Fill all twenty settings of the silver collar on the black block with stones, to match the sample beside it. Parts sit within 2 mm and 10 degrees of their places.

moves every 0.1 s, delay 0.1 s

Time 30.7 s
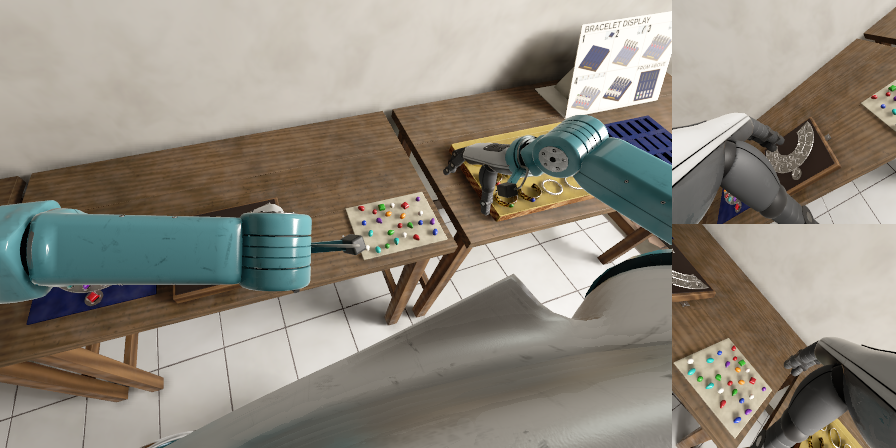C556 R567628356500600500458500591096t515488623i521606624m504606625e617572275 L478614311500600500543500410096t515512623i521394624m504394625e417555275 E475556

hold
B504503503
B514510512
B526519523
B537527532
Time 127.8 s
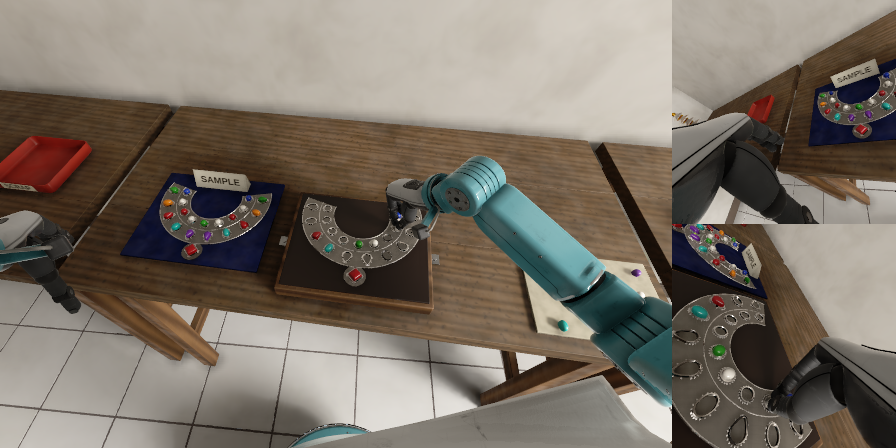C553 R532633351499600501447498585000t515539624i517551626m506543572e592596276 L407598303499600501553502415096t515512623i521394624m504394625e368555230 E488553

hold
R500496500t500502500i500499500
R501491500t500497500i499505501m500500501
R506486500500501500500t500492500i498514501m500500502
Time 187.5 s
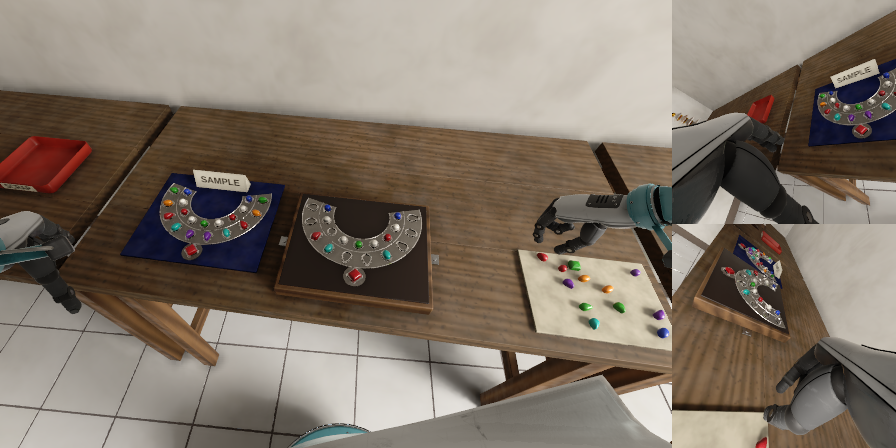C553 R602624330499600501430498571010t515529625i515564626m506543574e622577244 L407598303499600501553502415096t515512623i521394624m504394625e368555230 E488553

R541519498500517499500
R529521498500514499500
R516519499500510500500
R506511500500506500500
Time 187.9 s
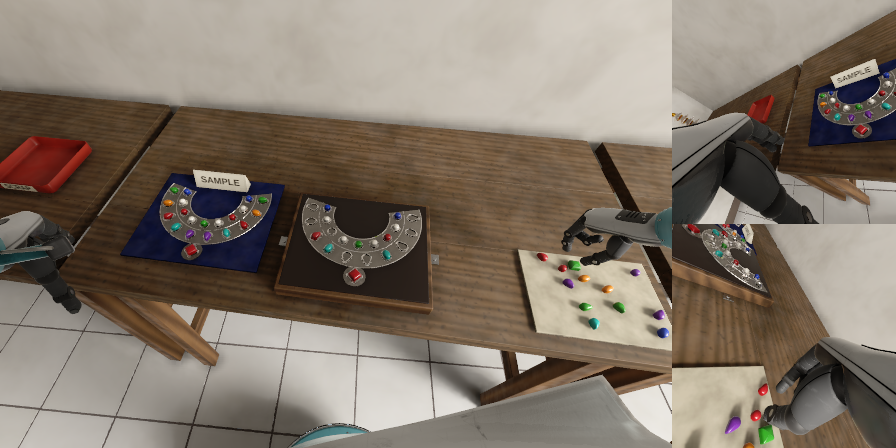C553 R615632329499600501446498584010t515529625i515564626m506543574e620580240 L407598303499600501553502415096t515512623i521394624m504394625e368555230 E488553

R502504500
R500501500
hold
hold
R500508501
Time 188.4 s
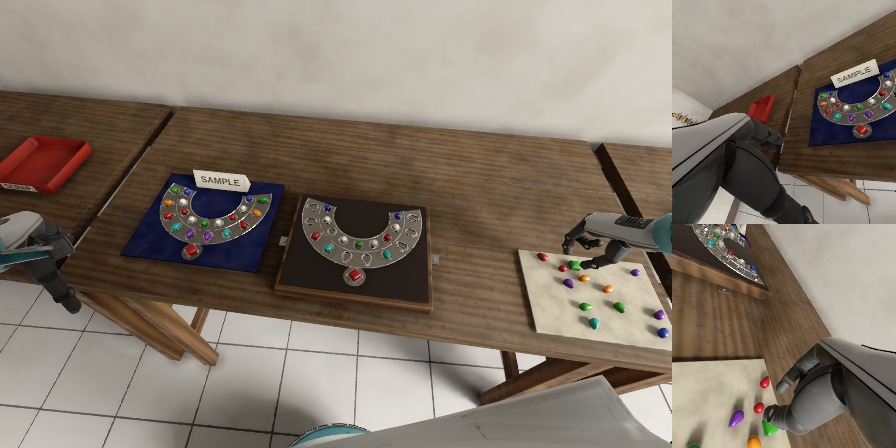C553 R615633329499600501447498585010t515529625i515564626m506543574e620581240 L407598303499600501553502415096t515512623i521394624m504394625e368555230 E488553

R500516502
R500519501
R500517501
R500513501
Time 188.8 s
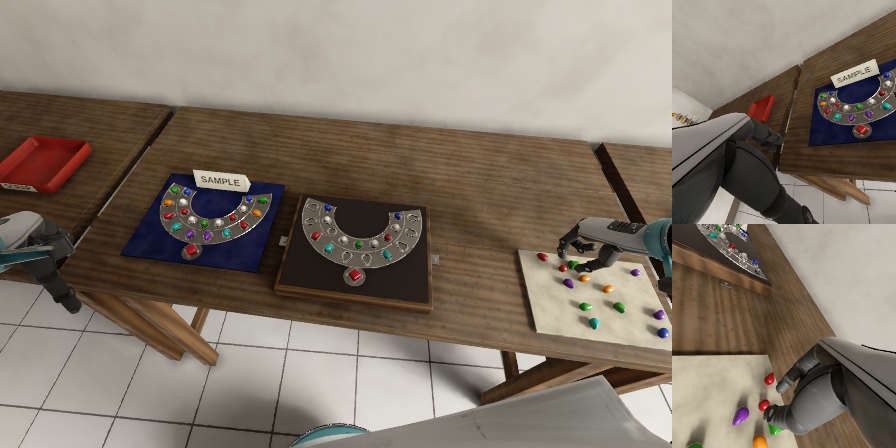C553 R615639330499600501447499585010t515529625i515564626m506543574e618583241 L407598303499600501553502415096t515512623i521394624m504394625e368555230 E488553

R500510500
R500507500
R500505500
hold
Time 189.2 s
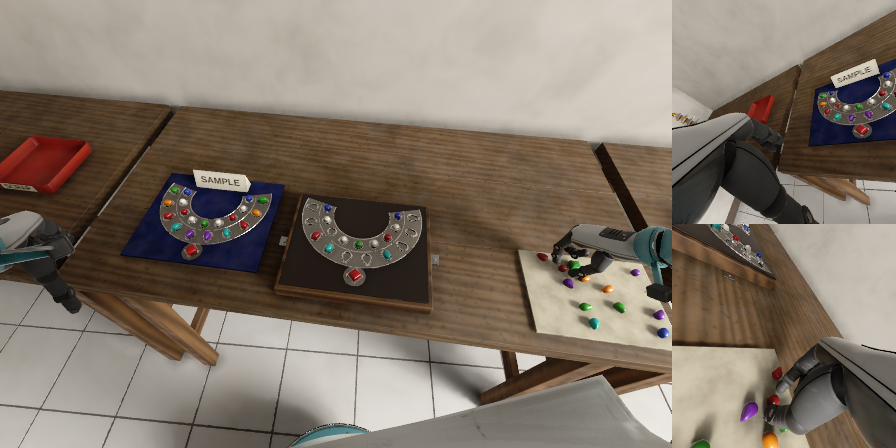C553 R616643330499600501447498585010t515529625i515564626m506543574e617584242 L407598303499600501553502415096t515512623i521394624m504394625e368555230 E488553

hold
Rt500504500i500496500
Rt500506500i500494500
Rt500506500i500494500
Rt500507500i500493500
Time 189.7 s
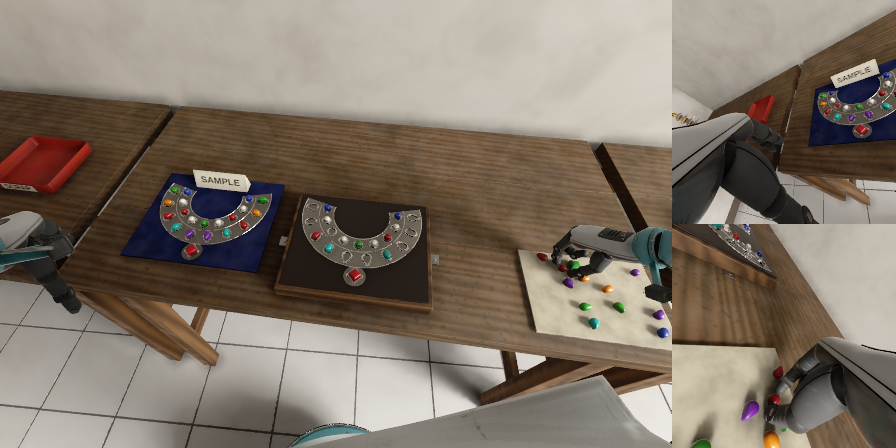C553 R616643330499600501447499585006t515531625i516560626m506543574e617584242 L407598303499600501553502415096t515512623i521394624m504394625e368555230 E488553

Rt500507500i501493500
Rt500503499i500497499
Rm500500499
R500502500m500500498
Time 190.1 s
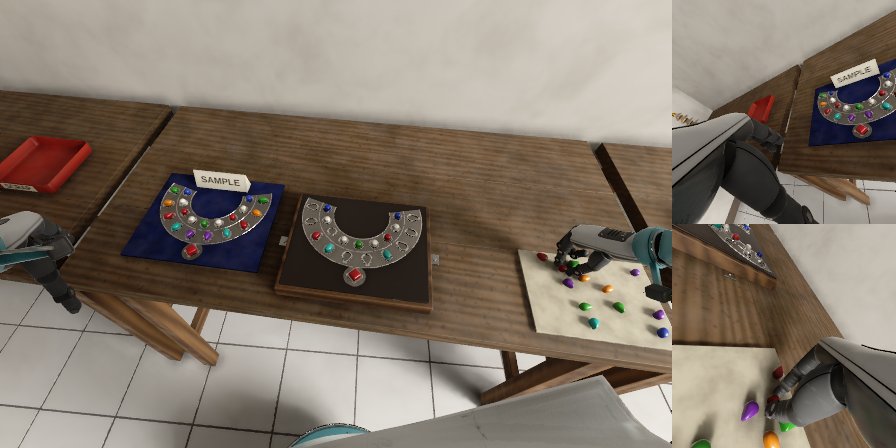C553 R616643330499600501447499585003t515533626i516558627m506543574e617584242 L407598303499600501553502415096t515512623i521394624m504394625e368555230 E488553

R500503500
hold
R500502500
R500501500
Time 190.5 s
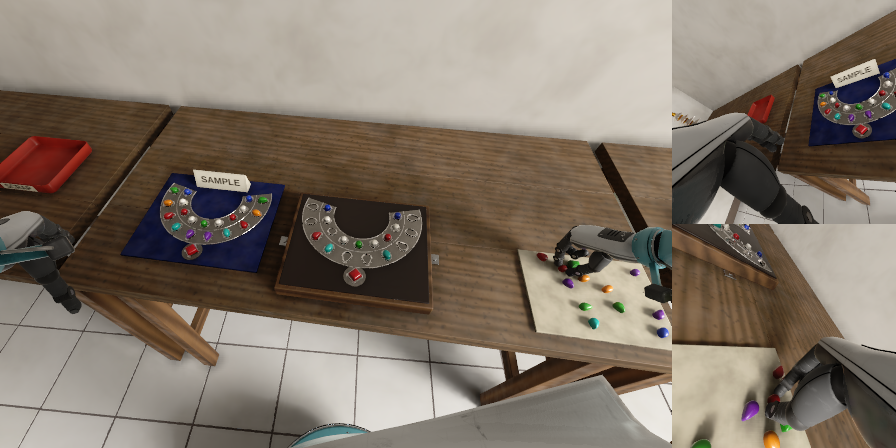C553 R616643330499600501447499585003t515533625i516558626m506544572e617584242 L407598303499600501553502415096t515512623i521394624m504394625e368555230 E488553

R500499500
R500496500
R500493500
R499488500500502500500
R498485500500504500500
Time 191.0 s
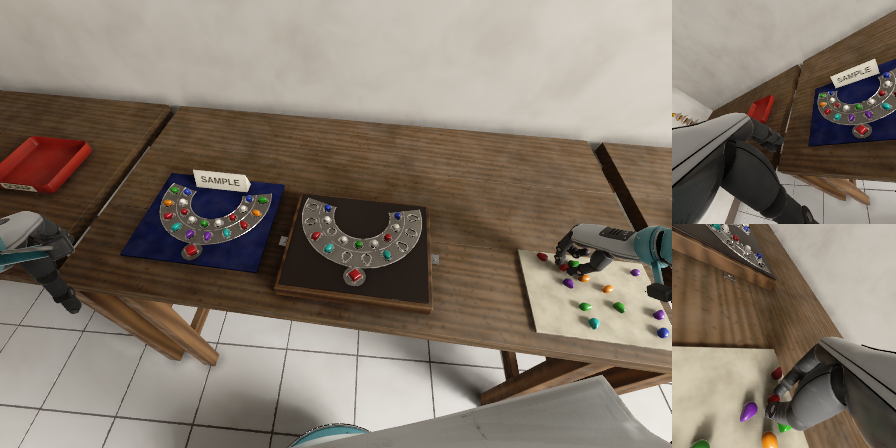C553 R615641330499600501447499585003t515533625i516558626m506544572e618583241 L407598303499600501553502415096t515512623i521394624m504394625e368555230 E488553

R494488501500506500500
R488492502500507500500
R474493504500508500500
R459492506500508500500
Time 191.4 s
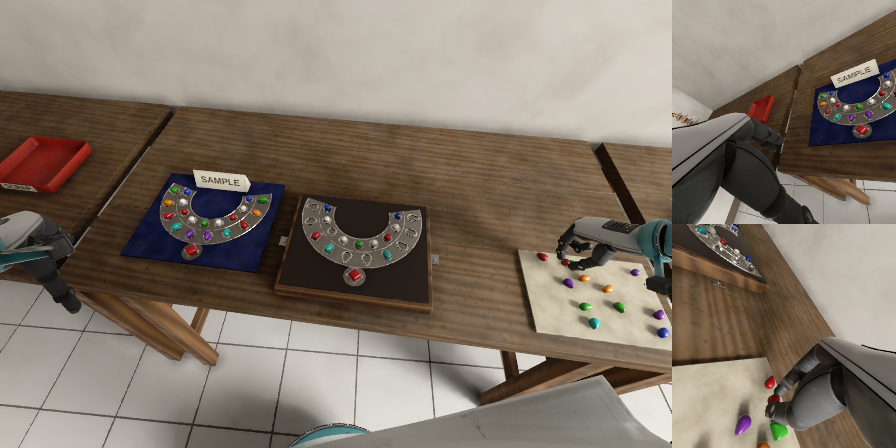C553 R612636331499600501455499589003t515533625i516558626m506544572e618584239 L407598303499600501553502415096t515512623i521394624m504394625e368555230 E488553

R448491508500508500500
R444489509500508500500e485518508
R443488510501508500500
R443488509501508501500
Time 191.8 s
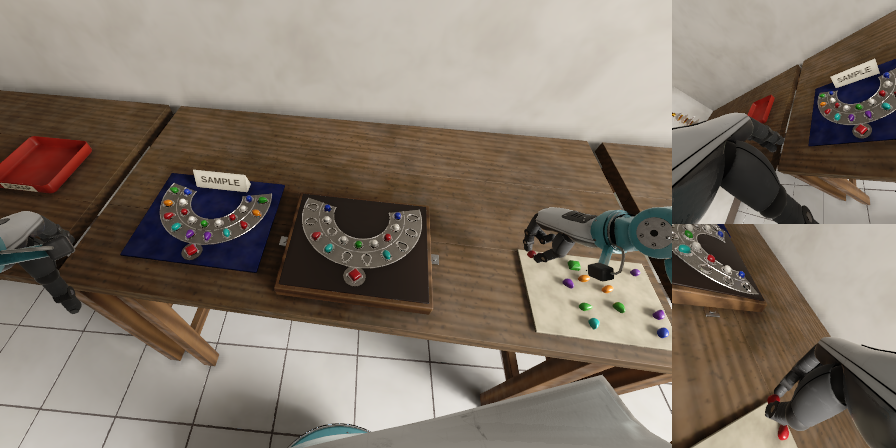C553 R590632334500600501466499594003t515533625i516558626m506544572e612590242 L407598303499600501553502415096t515512623i521394624m504394625e368555230 E488553

R443488509500508501500
R443489509500508501500
R443493509500508500500
R443497509500508500500
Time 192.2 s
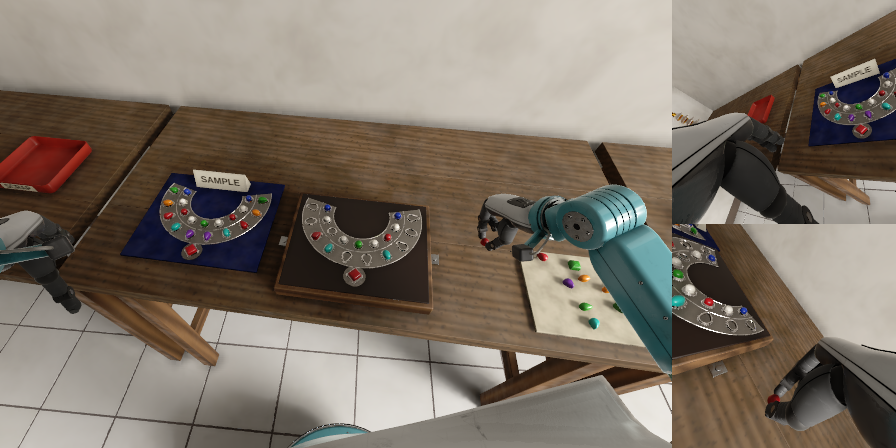C553 R566628338499600502477498597003t515533625i516558626m506544572e600599252 L407598303499600501553502415096t515512623i521394624m504394625e368555230 E488553

R443499509500508500500
R442500509500508500500
R442500509500508500500
R443500509500507500500
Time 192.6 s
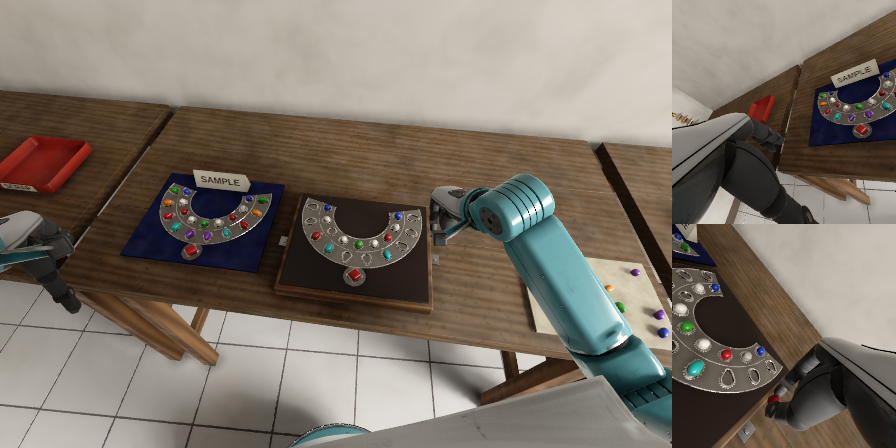C553 R542627342500600501489499599003t515533625i516558626m506544572e581606262 L407598303499600501553502415096t515512623i521394624m504394625e368555230 E488553

R443499509500507500500
R443500509500508501500e459499525
R442500509501508501500e469491532
R445501508501508500500e474486535
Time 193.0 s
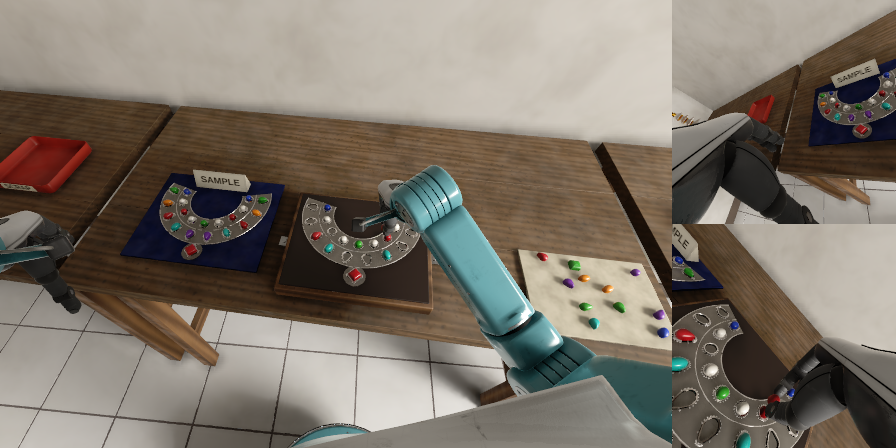C553 R518627345500600501501499600003t515533625i516558626m506544572e564606273 L407598303499600501553502415096t515512623i521394624m504394625e368555230 E488553

R453503507500507500500e476485531
R464505506500507500500e477488521
R477507504500506501500
R487508501500504501500
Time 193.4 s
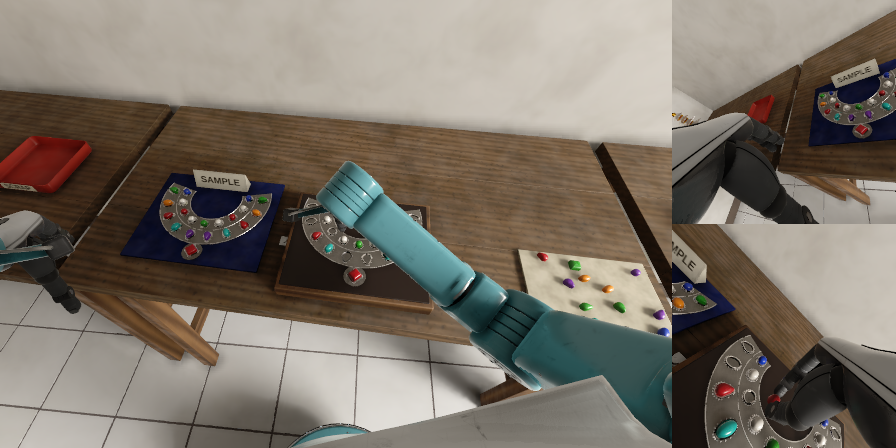C553 R500629348501600501511498599003t515533625i516558626m506544572e554601282 L407598303499600501553502415096t515512623i521394624m504394625e368555230 E488553

R494506500
hold
hold
hold
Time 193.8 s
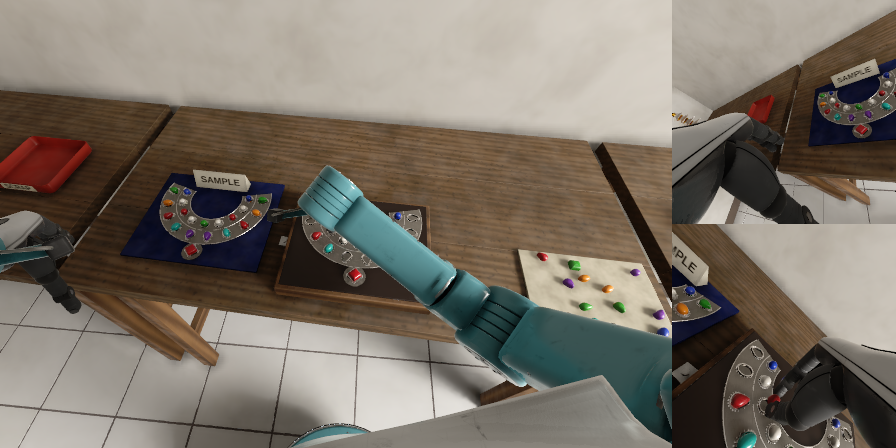C553 R498631349500600501514499599003t515533625i516558626m506544572e552601282 L407598303499600501553502415096t515512623i521394624m504394625e368555230 E488553

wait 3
R500504500
R500508500
R500509500
R500507500
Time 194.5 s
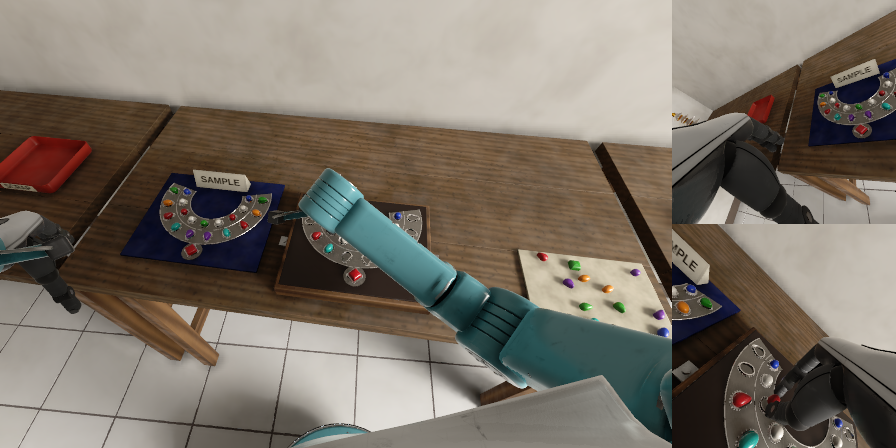C553 R498633349500600501514499599003t515533625i516558626m506544572e553602281 L407598303499600501553502415096t515512623i521394624m504394625e368555230 E488553

R500506500
R500505500
R500504500
R500503500
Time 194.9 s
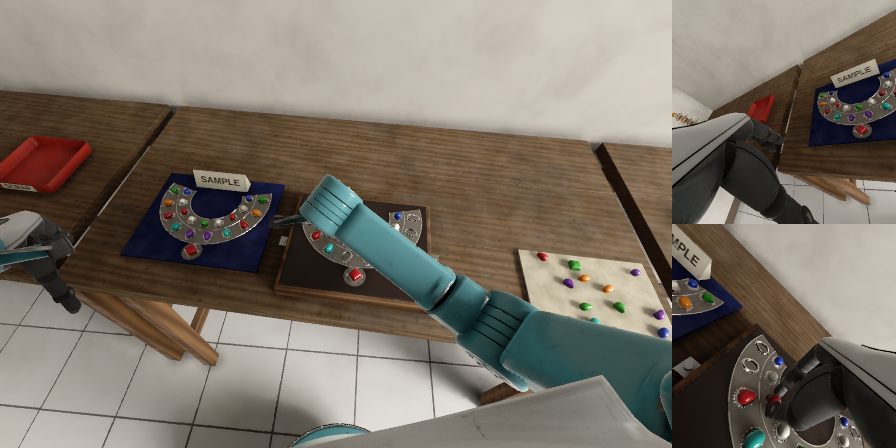C553 R498635349500600501514499599003t515533625i516558626m506544572e553602281 L407598303499600501553502415096t515512623i521394624m504394625e368555230 E488553

R500502500
hold
hold
Rt501502500i500499500
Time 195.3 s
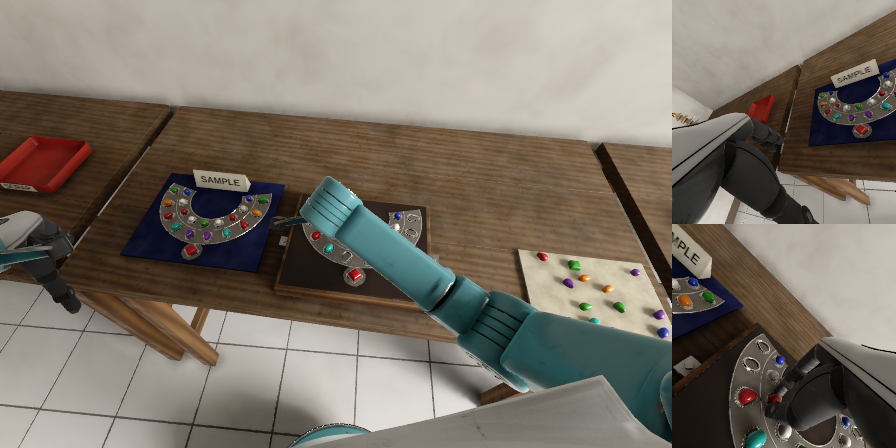C553 R498635349500600501514499599003t515533625i516558626m506544572e553602281 L407598303499600501553502415096t515512623i521394624m504394625e368555230 E488553

R500500500t500499500i500499500
Ri500501500
R500499500t500498500i500502500
R500496500t500498500i500503500
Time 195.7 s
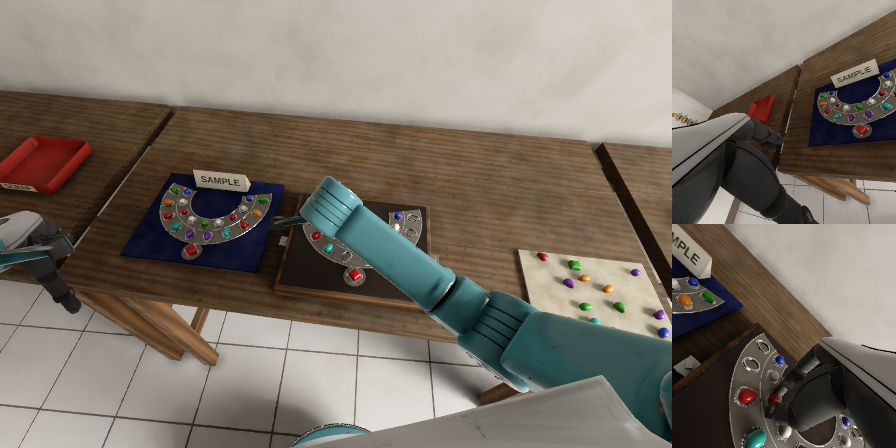C553 R498635349500600501514499599005t515531625i516559626m506544572e553602281 L407598303499600501553502415096t515512623i521394624m504394625e368555230 E488553

R501491500500501500500t500497500i499504500
R505485500500504500500t500496500i499506500m500500501
R511480499500508500500t500498499
R527476497500512499500i500503499m500500502
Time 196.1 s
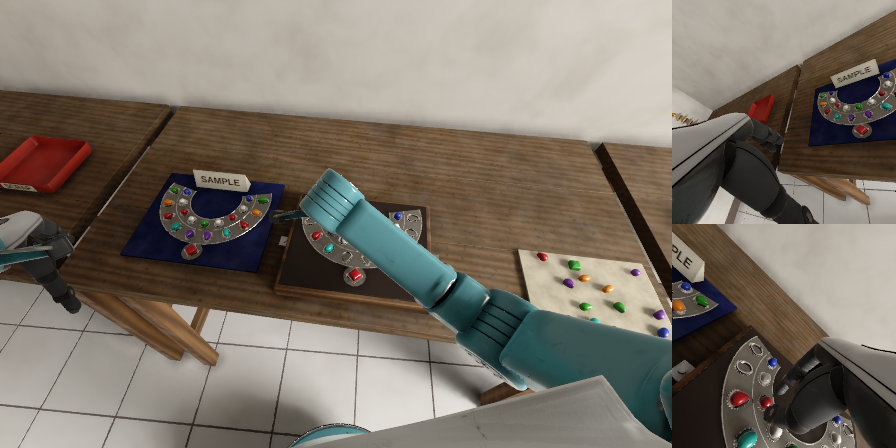C553 R500630348500600501519499598011t514528625i515564626m506544573e553602281 L407598303499600501553502415096t515512623i521394624m504394625e368555230 E488553

R542476495500515499500t501501500
R552481494500515500500e526503497
R556486494500515500500e531503495
R558489494499514499500e531502493
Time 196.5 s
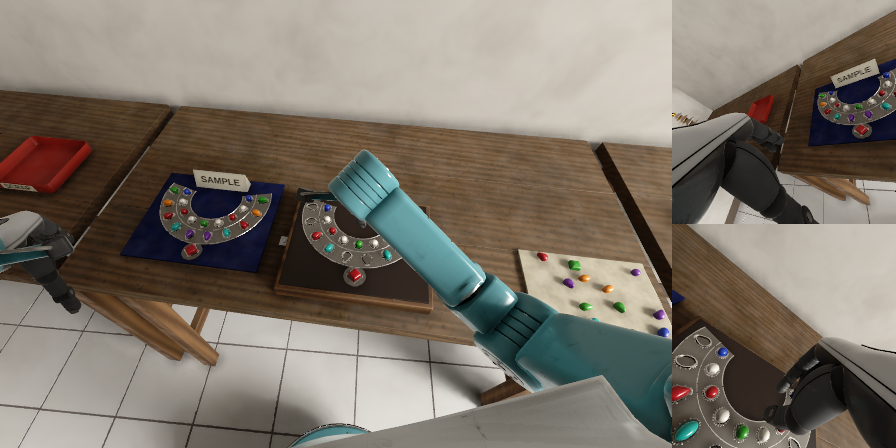C553 R520621346500600502539498592010t515529625i515565625m506544574e562603280 L407598303499600501553502415096t515512623i521394624m504394625e368555230 E488553

R558492493499513499500e531501490
R558494493500512499500e532501488
R558495494500511500500e533500486
R558497494500510500500e533498485
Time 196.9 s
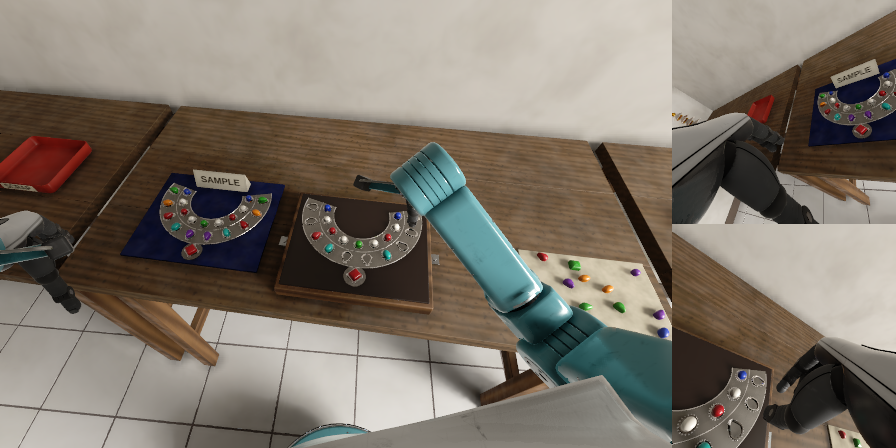C553 R544618343500600502555499584010t515529625i515565625m506544574e575603275 L407598303499600501553502415096t515512623i521394624m504394625e368555230 E488553

R558500493499509499500e533497483
R557502493499509499500e532496481
R557503494500508499500e532494478
R557505494500507500500e531493476
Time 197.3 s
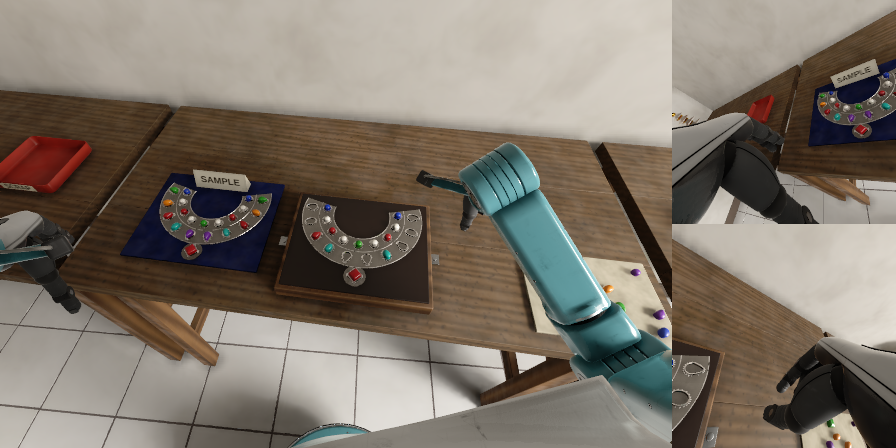C553 R568619341501600501565499576010t515529625i515565625m506544574e589602266 L407598303499600502553502415096t515512623i521394624m504394625e368555229 E488553

R557508494500505500500
R557510494500504499500
R556512494500504499500
R554517493
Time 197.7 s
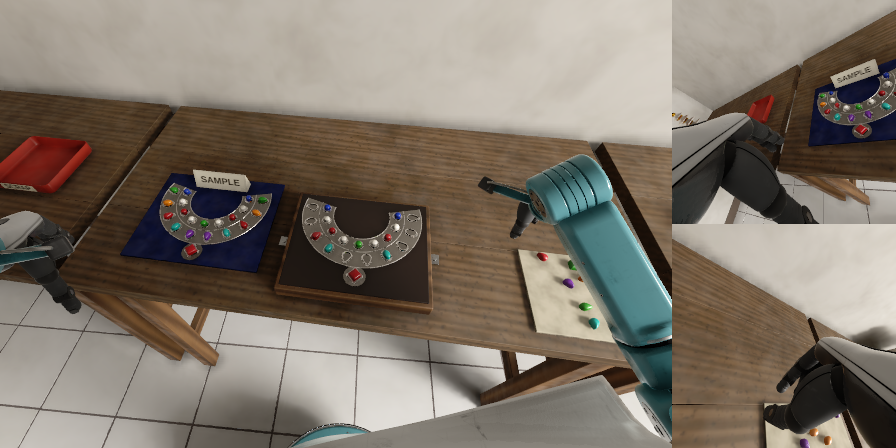C553 R592623338501600501570499572010t515529625i515565625m506544574e600598256 L407598303499600501553502415096t515512623i521394624m504394625e368555230 E488553

R550521494500502500500
R536522496
R521520498
R508513499
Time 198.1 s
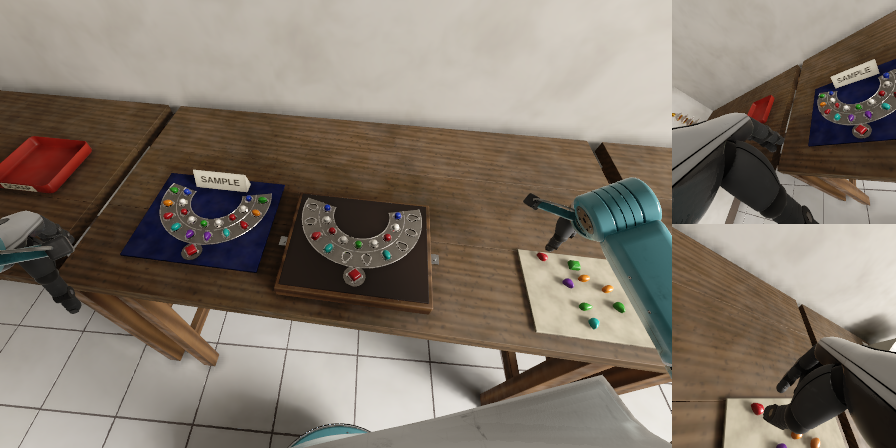C553 R607631336500600500571499570010t515529625i515565625m506544574e604597248 L407598303499600501553502415096t515512623i521394624m504394625e368555230 E488553

hold
R500501499
hold
R500500500
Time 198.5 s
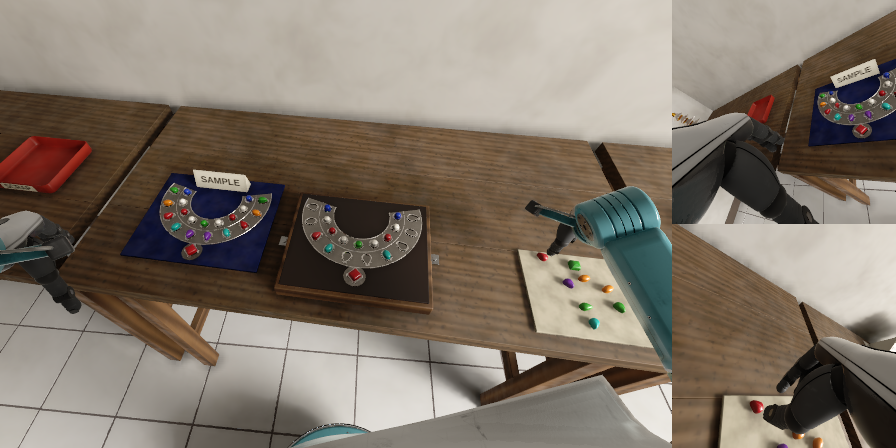C553 R608633336501600501571499570010t515529625i515565625m506544574e604597247 L407598303499600501553502415096t515512623i521394624m504394625e368555230 E488553

R500504501
R500513501500501500500e499501499
R500518501
R500518501501501499500
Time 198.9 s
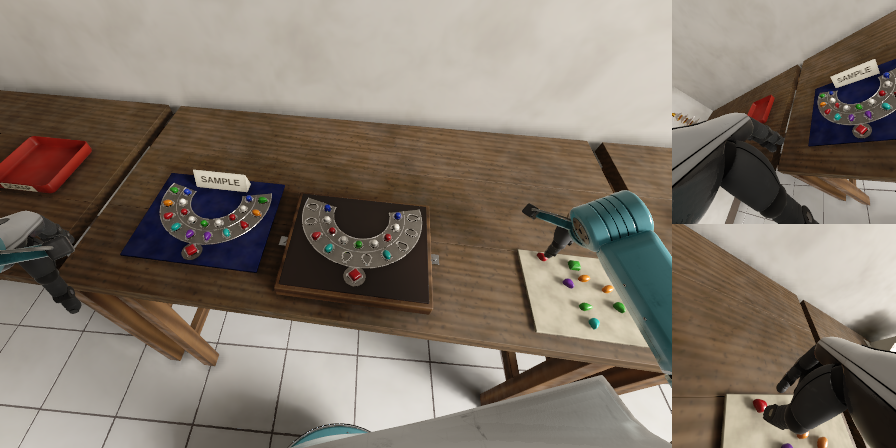C553 R608637336501600501572499570010t515529625i515565625m506544574e604597247 L407598303499600501553502415096t515512623i521394624m504394625e368555230 E488553

R500515500
R500512500
R500508500
R500506500
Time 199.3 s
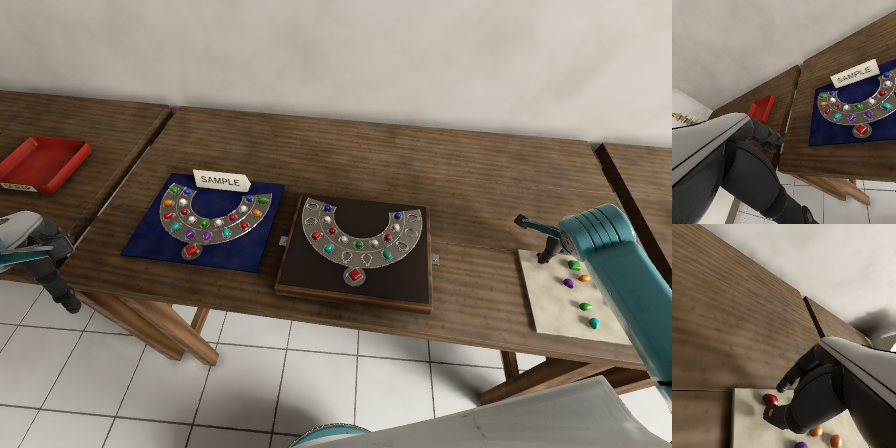C553 R608642336502600501572498569010t515529625i515565625m506544574e602598246 L407598303499600501553502415096t515512623i521394624m504394625e368555230 E488553

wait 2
R500501500
hold
Rt500500499
Rt500504499i500499500
Rt500506500i500497501
Rt500504500
Rt500504500i500496500
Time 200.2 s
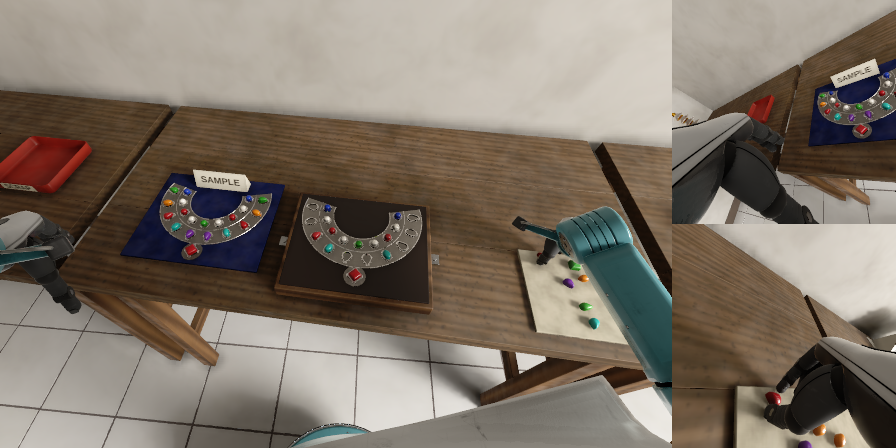C553 R608643336502600501572498569007t515532624i515564626m506544574e602599246 L407598303499600501553502415096t515512623i521394624m504394625e368555230 E488553

Rt500505500i501493500
Ri501493500
Rt500501500i500498500
Rt500502499i500498499m500500499
